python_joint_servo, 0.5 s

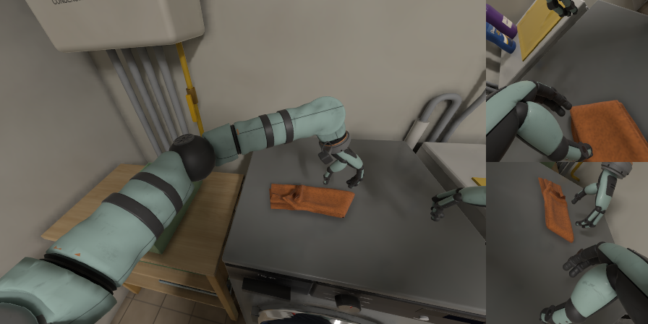R joints 109 88 -93 114 122 -60 11, 500 -236 969, -5 -12 -99, 62 77 -13, 57, tips 13 4 105, 18 74 105, 3 74 105. L joints 97 29 -64 67 115 -81 8, 593 -37 931, -5 14 -99, -32 94 15, 52, tips 13 -7 104, 18 -71 105, 3 -72 105. Torso joints 177. Base. Head 24 28. Camera 190 35 1304, 69 35 -63, 39 -92 -9
right.servo_j([1.908, 1.532, -1.619, 1.996, 2.128, -1.040, 0.185])
right.gripper.move(0.057)
right.move_thumb(0.013, 0.004, 0.105)
right.move_index(0.018, 0.074, 0.105)
right.move_middle(0.003, 0.074, 0.105)
left.servo_j([1.684, 0.510, -1.123, 1.165, 2.010, -1.422, 0.133])
left.gripper.move(0.052)
left.move_thumb(0.013, -0.007, 0.104)
left.move_index(0.018, -0.071, 0.105)
left.move_middle(0.003, -0.072, 0.105)
torso.move(0.177)
base.move(0.000, 0.000, 0.000)
head.move(0.413, 0.492)

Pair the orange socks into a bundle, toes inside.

right.servo_j([1.799, 1.862, -1.588, 1.999, 2.233, -0.984, -0.009])
right.move_index(0.018, 0.075, 0.105)
left.servo_j([1.717, 0.371, -1.106, 0.959, 2.031, -1.444, 0.020])
left.gripper.move(0.051)
